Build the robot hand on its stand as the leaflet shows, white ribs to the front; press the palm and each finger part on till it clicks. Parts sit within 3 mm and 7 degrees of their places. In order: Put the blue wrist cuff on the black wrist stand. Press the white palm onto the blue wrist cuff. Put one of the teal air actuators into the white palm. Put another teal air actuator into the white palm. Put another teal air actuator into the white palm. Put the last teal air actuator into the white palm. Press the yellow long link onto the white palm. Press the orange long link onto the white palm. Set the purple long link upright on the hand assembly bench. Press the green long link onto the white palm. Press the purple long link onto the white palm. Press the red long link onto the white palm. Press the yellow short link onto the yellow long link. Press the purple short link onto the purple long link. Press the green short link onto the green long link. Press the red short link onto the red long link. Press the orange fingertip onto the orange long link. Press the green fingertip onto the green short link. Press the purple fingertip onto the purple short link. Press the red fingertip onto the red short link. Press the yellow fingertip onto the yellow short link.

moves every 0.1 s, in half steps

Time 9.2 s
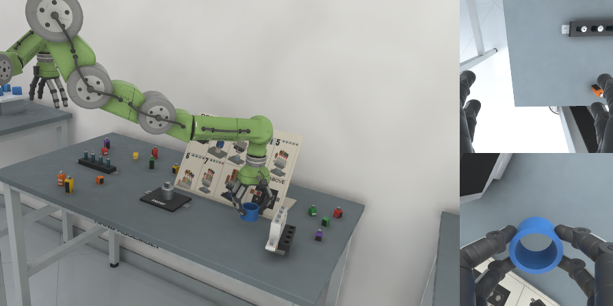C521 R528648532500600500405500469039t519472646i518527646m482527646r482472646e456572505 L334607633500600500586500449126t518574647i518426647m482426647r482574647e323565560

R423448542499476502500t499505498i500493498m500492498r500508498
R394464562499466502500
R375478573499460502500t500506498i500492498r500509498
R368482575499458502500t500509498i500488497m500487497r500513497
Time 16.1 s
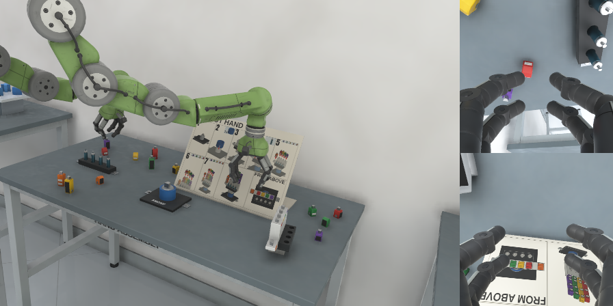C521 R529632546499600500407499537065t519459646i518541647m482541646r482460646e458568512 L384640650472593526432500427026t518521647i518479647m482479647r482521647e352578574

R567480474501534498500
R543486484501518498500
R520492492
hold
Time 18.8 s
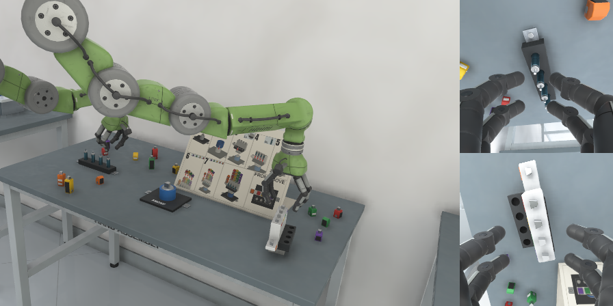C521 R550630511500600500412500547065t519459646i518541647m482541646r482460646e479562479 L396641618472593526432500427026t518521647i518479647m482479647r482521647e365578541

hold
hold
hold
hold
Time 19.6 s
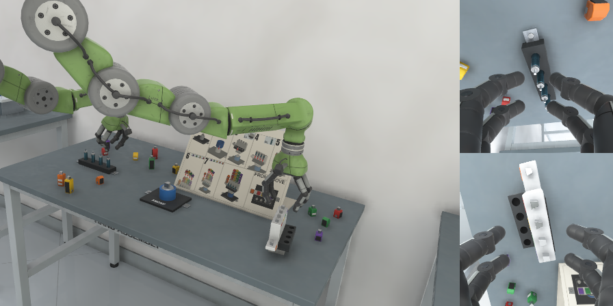C521 R550630510500600500412500547065t519459646i518541647m482541646r482460646e479562479 L397640617472593526432500427026t518521647i518479647m482479647r482521647e365578541

R489518501500480500500
R486536504500474500500t500505500m500495500r500505500
R486550504500474500500t500504499i500494499m500494499r500506499
R490550505t500515497i500478495m500479495r500522495
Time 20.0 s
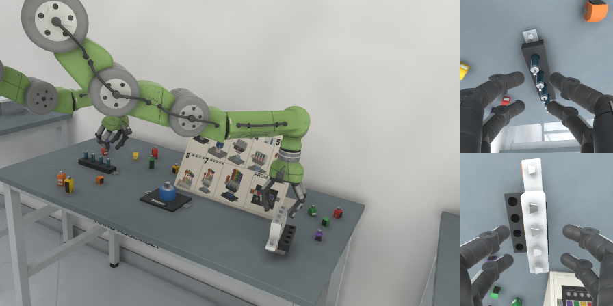C521 R548637511499600500405499533054t519465646i518535647m482535646r482465647e479563479 L397640617472593526432500427026t518521647i518479647m482479647r482521647e365578541

R493542502501494498500t500504499i500494499m500494499r500506499
R496530499t500498501i500504501m500503501r500496501
R497522497i500511502r500488502
R499508497
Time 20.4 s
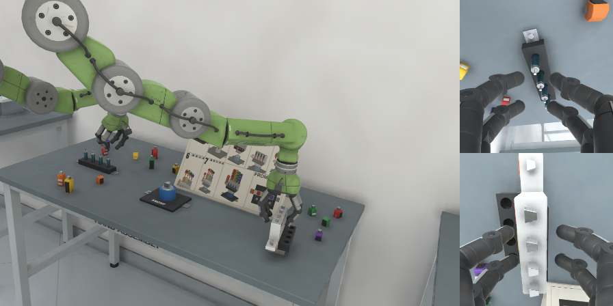C521 R548645511500600500405500530048t519468646i518531646m482531646r482469646e479564480 L397640617472593526432500427026t518521647i518479647m482479647r482521647e365578541

Rr500497500
hold
Rm500501500
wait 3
R497496497
hold
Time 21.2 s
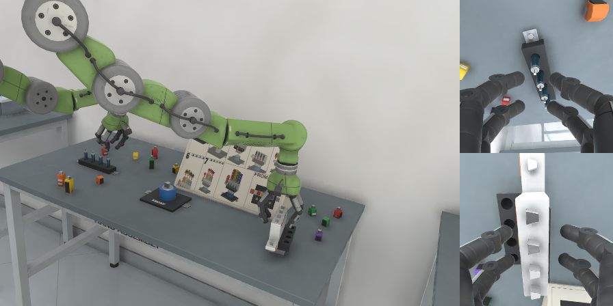C521 R548645511500600500405500530051t519467647i518534646m482534646r482466646e479564480 L397640617472593526432500427026t518521647i518479647m482479647r482521647e365578541

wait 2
Rt500506500i500495500m500495500r500505500
Rt500511500i500489500m500489500r500511500
Rt500512500i500488500m500488500r500512500
Rt500512500i500488500m500488500r500512500
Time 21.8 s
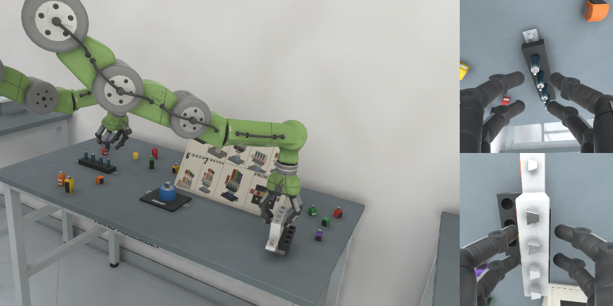C521 R548645511500600500405500530034t519476647i518526646m482525647r482474646e479564480 L397640617472593526432500427026t518521647i518479647m482479647r482521647e365578541

Rt500505500i500489500m500490500r500511500
Rt500504498i500495498m500495498r500504498
Rt500518491i500475488m500475488r500524489
Rt500532482i500458474m500458474r500541474
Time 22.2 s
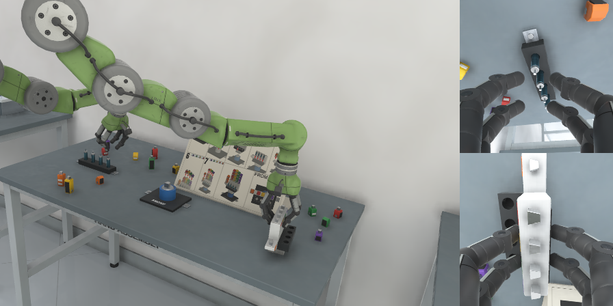C521 R548646511500600500405500530025t519480646i518521646m482520646r482479646e479564479 L397640617472593526432500427026t518521647i518479647m482479647r482521647e365578541

Rt499537477i500452466m500452466r500548466
Ri500453468m500453468r500547468
R496484499t499535479r500546469
R496468499i500453467
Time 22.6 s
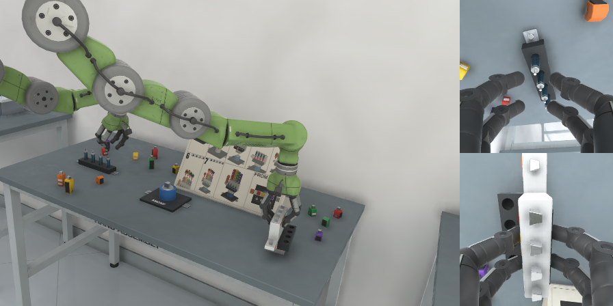C521 R548645511500600500405500530023t518482645i518520645m482520645r482481645e479565479 L397640617472593526432500427026t518521647i518479647m482479647r482521647e365578541

R496444499m500453467
R496420499
R494410500
R490414505500504500500
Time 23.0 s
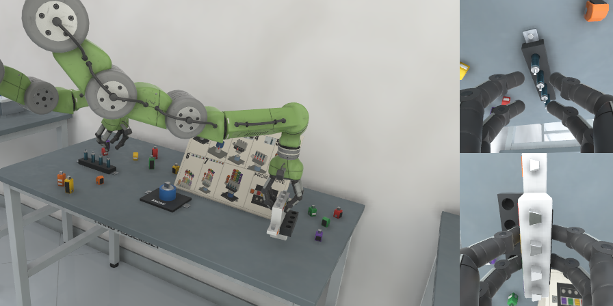C521 R548631511501600500405500530023t518482645i518520645m482520645r482481645e477564478 L397640617472593526432500427026t518521647i518479647m482479647r482521647e365578541

R471432518499514502500
R444448536499526502500
R414466556499540502500
R393478570499554502500
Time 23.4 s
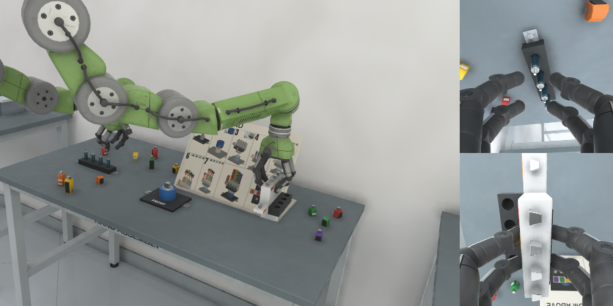C521 R538621518500600500411500546023t518482645i518520645m482520645r482481645e470565480 L397640617472593526432500427026t518521647i518479647m482479647r482521647e365578541

R382486577499564502500
R380490579499570502500
R382492579499570502500
R382492579499570502500
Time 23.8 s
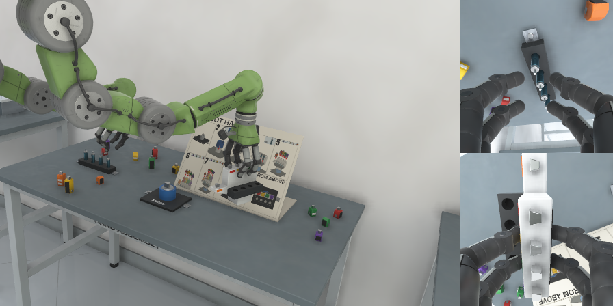C521 R515619534500600500442500581023t518482645i518520645m482520645r482481645e457572484 L397640617472593526432500427026t518521647i518479647m482479647r482521647e365578541

R382494579499570502500
R380494579499570502500
R379494581499570502500
R380494579502570501500
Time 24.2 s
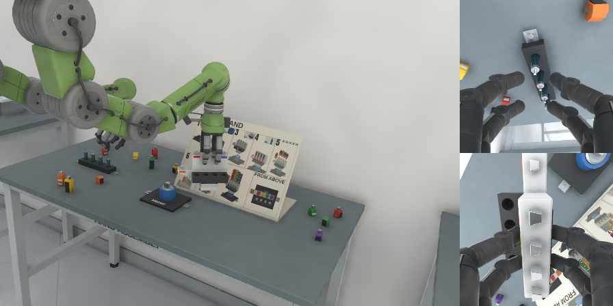C521 R491618550500600499487501599023t518482645i518520645m482520645r482481645e447575490 L397640617472593526432500427026t518521647i518479647m482479647r482521647e365578541

R382494577502568501500
R382496577502568501500
R393504570501560503500
R411518559501544503500
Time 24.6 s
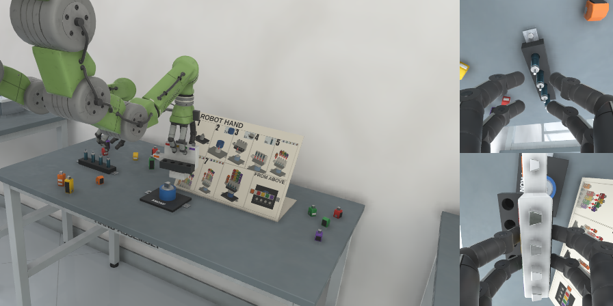C521 R468618566500600500534500594023t518482645i518520645m482520645r482481645e438577498 L397640617472593526432500427026t518521647i518479647m482479647r482521647e365578541

R436526540502528501500
R464532520502514501500
R487526506502506501500
R498512499
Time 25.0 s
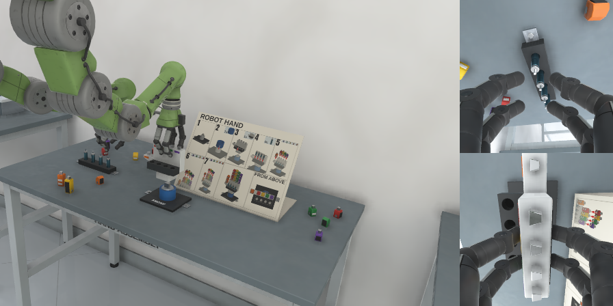C521 R459625572500600500547500589023t518482645i518520645m482520645r482481645e435579501 L397640617472593526432500427026t518521647i518479647m482479647r482521647e365578541

Rt501534480i499452467m499453467r499545470
hold
hold
hold
hold
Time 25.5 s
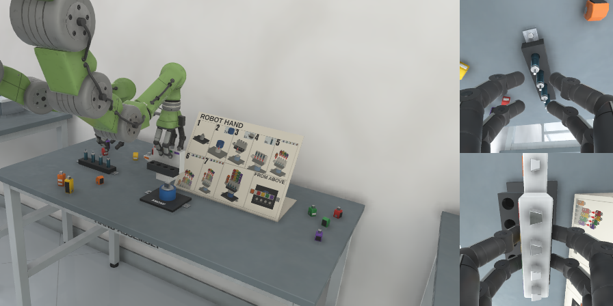C521 R459625572500600500547500589023t519482645i518520645m482519645r482481645e435579501 L397640617472593526432500427026t518521647i518479647m482479647r482521647e365578541

R501498496
hold
R501498496
hold
hold
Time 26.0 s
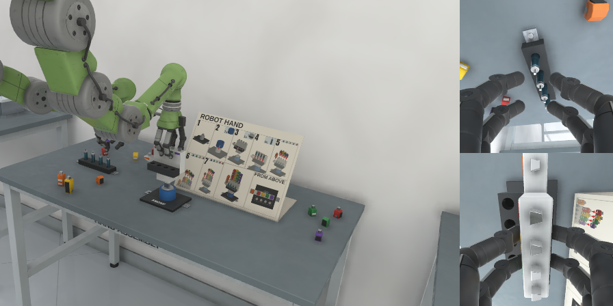C521 R460625572500600500546500589023t519482645i518520645m482519645r482481645e435580500 L397640617472593526432500427026t518521647i518479647m482479647r482521647e365578541

R498504499500498500500 L500516500
R498512499500496500500 L501536503
R500516500 L501554503
R500514500502498501500 L501558503
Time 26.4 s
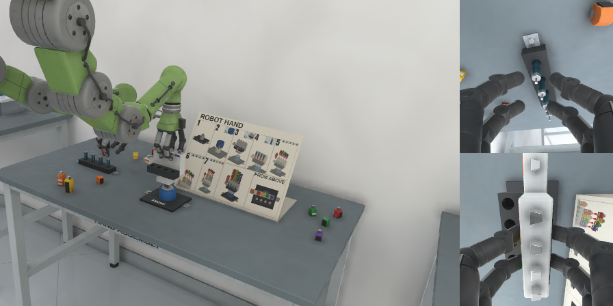C521 R460628572500600500545500589023t519482645i518520645m482519645r482481645e435580500 L397647618472593526432500426026t518521647i518479647m482479647r482521647e366578542

R501512498 L498552499
R499512497 L499540497
R497512497 L499530496
R497514497 L499520497
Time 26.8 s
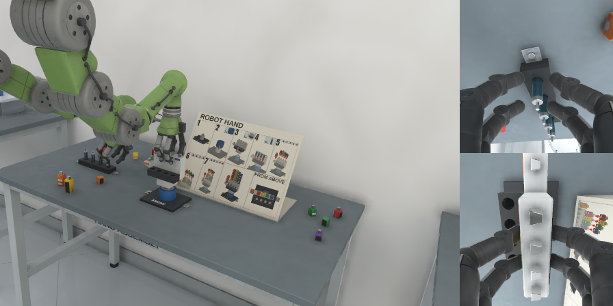C521 R460631573500600501545499590023t519482645i518520645m482519645r482481645e435581500 L397656618472593526432500426026t518521647i518479647m482479647r482521647e367578544

R499514497 L499510497
R499516496
R499518496
R499522496
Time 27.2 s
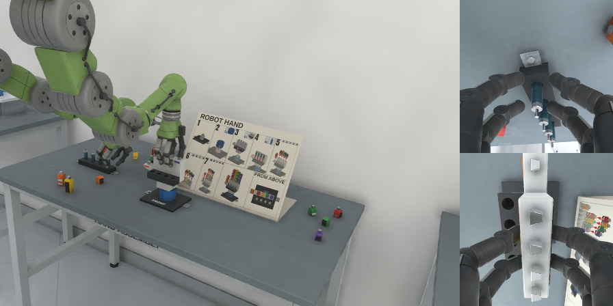C521 R460633573500600502545499590023t519482645i518520645m482519645r482481645e435582499 L397658618472593526432500427026t518521647i518479647m482479647r482521647e367578544

R499528496498500499500 L500498500498500499500
R499534496
hold
R500530494t499535480i500453469m500454469r500546470
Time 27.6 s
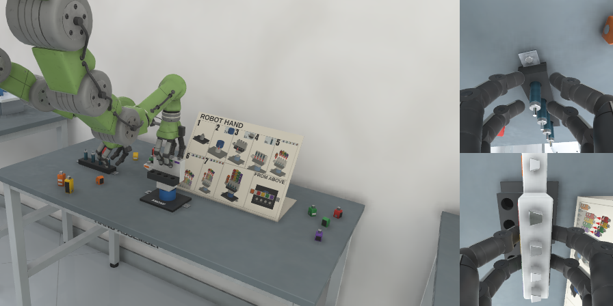C521 R460634573500600502545498590022t519481645i518520645m482519645r482480644e435581500 L397657617473593525432500427026t518521647i518479647m482479647r482521647e368577545

R500518494
R500506494
R499496496
R499488496
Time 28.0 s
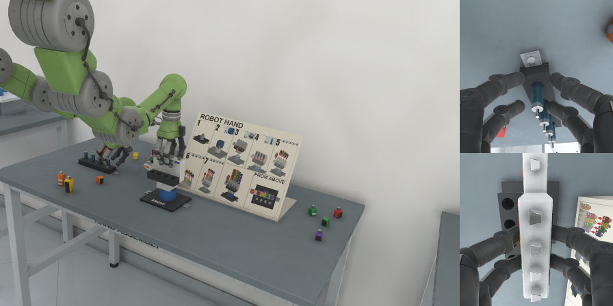C521 R460633573500600501545500589022t519481645i518520645m482519645r482481645e435581500 L397658618473593525432500427026t518521647i518479647m482479647r482521647e368577545

R499486496
hold
hold
hold
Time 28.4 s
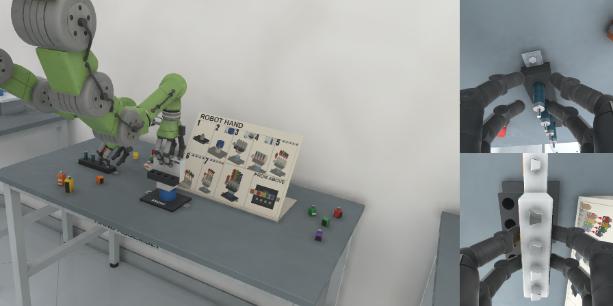C521 R460633573500600501545500589023t519482645i518520645m482519645r482481645e435582499 L397658618473593525432500427026t518521647i518479647m482479647r482521647e367578544

R499488496
L497498495
L498498493
L499496491
L499496491
hold
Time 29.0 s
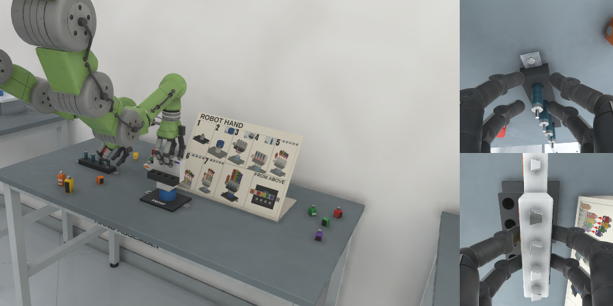C521 R460633573500600501545499589023t519482645i518520645m482520645r482481645e434582499 L397658618473593525432500427026t518521647i518479647m482479647r482521647e367578543

Ri500452468m500453468r500546469
hold
Lm500513499r500487499
Lm500514498r500486498
Lm500515498r500486498
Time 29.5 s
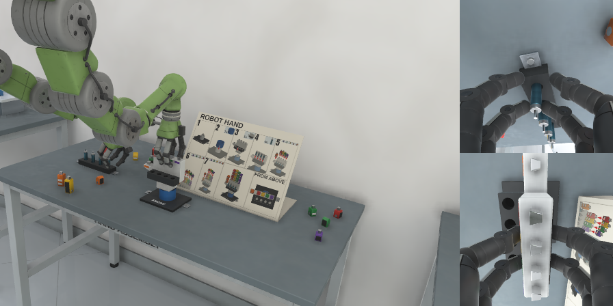C521 R460633573500600501545499589023t519482645i518520645m482520645r482481645e434582499 L397658618473593525432500427026t518521647i518479647m482487647r482513646e367578543

Lm500512497r500489497
Lm500516495r500484495
hold
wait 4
R499492496t500522490i500468484m500468484r500531485
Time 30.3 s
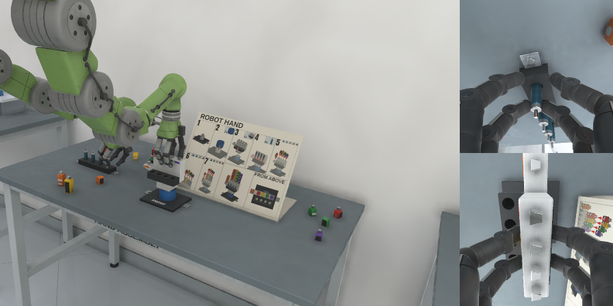C521 R460633573500600501545499589023t519482645i518520645m482520645r482481645e434582499 L397658618473593525432500427026t518521647i518479647m482488648r482512648e367578543

R499494496t500504499i500494499m500494499r500506499
R499496496t500499500i500501500m500501500r500499500
R499498496t500499500i500501500m500501500r500499500
Rt500498499i500501499m500501499r500499499
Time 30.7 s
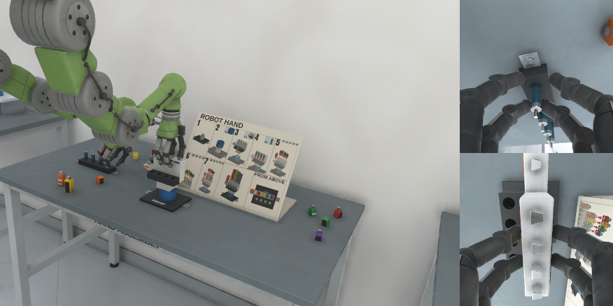C521 R460633573500600501545499589028t519480645i518524646m482523646r482479645e435582499 L397658617473593525432500427026t518521647i518479647m482488648r482512648e367578543

Rt500498500i500501500r500498500
Rt500492500i500506500m500507500r500492500
R501496498t500491501i500509500m500510500r500491501
R499480497t500492501i500507500m500509501r500492501
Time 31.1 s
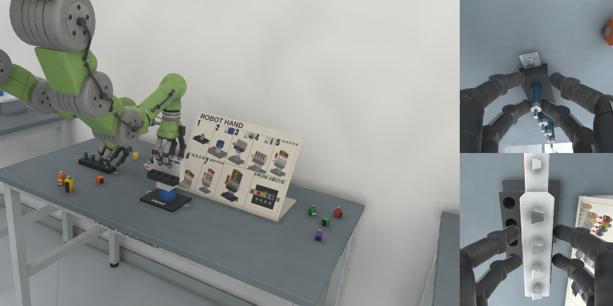C521 R460633572500600501545499590039t519473645i518528646m482528646r482473645e435582499 L397658617473593525432500427026t518521647i518479647m482488648r482512648e367578544

R499460497500498500500m500504501r500495501
R502444492500488500500t499498501
R511436487500474500500 L499496497
R519440475500450500500t500499500e509472497 L499480497e503500503
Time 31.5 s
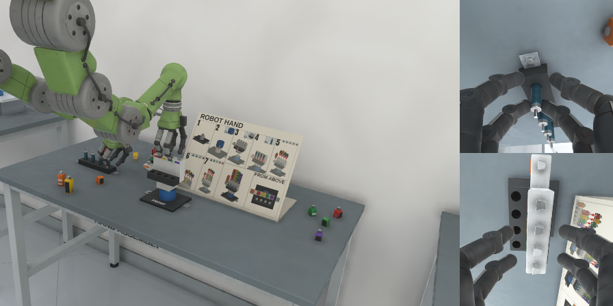C521 R461623571500600501537499593047t518469647i518532646m482532647r482469646e435579500 L397658617473593525432500427026t518521647i518479647m482488648r482512648e367578544

R528448467498430499500i500500501 L499460496
R533460456498416499500 L504440489503504499500
R539464450498410499500 L509432471502508501500
R542466448498408499500 L524430440500516500500
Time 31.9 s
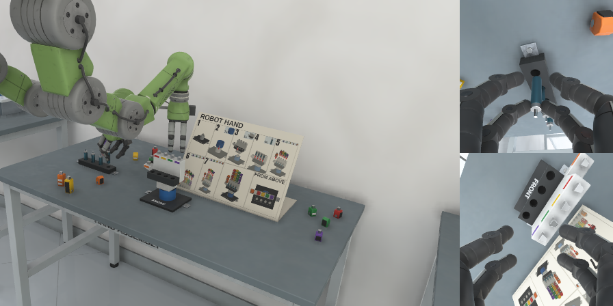C521 R467614564500600501482499598048t519468646i518532647m482532647r482469646e437575495 L398647615474593527430501429026t518521647i518479647m482488648r482512648e365580539

R542468448498408499500 L538436409500526500500
R542470448498408499500 L549446388499534502500
R542470448498408499500 L557452384499536502500
R542470448498408499500 L568456388499536502500
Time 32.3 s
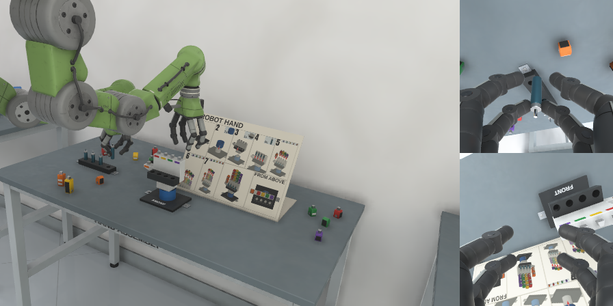C521 R476608553500600501426499567048t519468646i518532647m482532647r482469646e440569489 L408636595480593532416501445026t518521647i518479647m482488648r482512648e361585525

R541472450498408499500 L580456396500536500500
R541470450498408499500 L594456406500536500500
R541470450498410499500 L604456418500536500500
R539470452500414500500 L610462428498536499500
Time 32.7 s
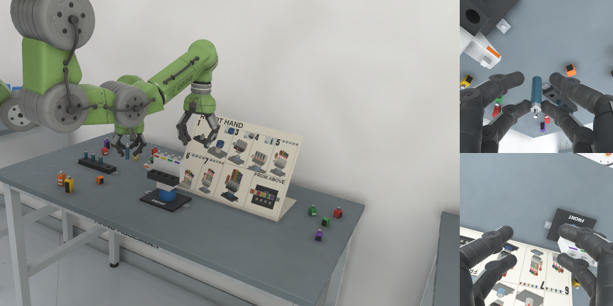C521 R485602543500600500400500509048t519468646i518532647m482532647r482469646e442562483 L426627576489592537405501468026t518521647i518479647m482488648r482512648e366583518

R536474455500424500500e506460477 L606470438498534499500e535486497
R529478463501446498500 L585492452498526499500
R519482473499468497500 L562512465500516500500
R509490484 L531528483
